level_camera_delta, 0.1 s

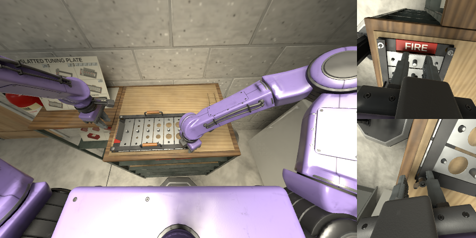R 49 564 195, 1 100 0, -54 1 84, 36. L -354 498 289, 0 100 -1, 4 1 100, 28. Base. Head 0 58. Camera 628, 0 85 53, 100 0 0

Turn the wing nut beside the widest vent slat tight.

R529501520500487500501 L500500500 B500500500
